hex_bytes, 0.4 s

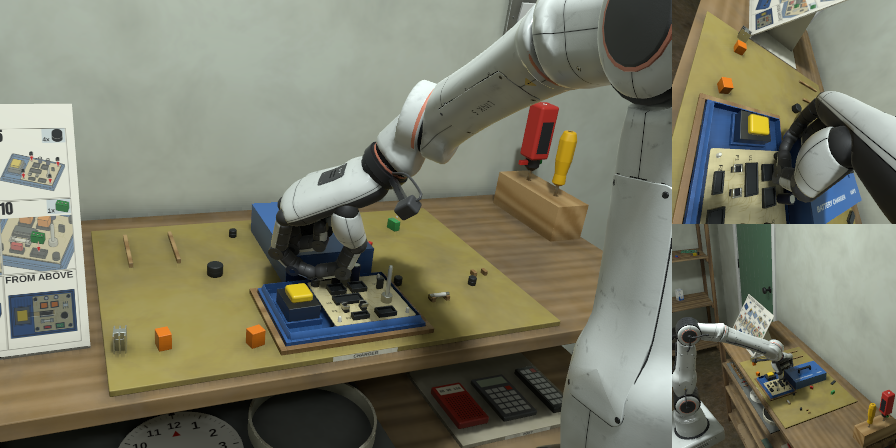R 10 453 824, 3 98 20, -99 0 16, 0, tips 24 57 153, 27 72 155, 9 64 89, -15 61 80, -31 59 72. Base. Camera 1310, 4 41 91, 100 -9 0

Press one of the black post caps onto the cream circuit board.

7C27C278488F66F965FFE800800800800800800800800800800800800800800800800800800
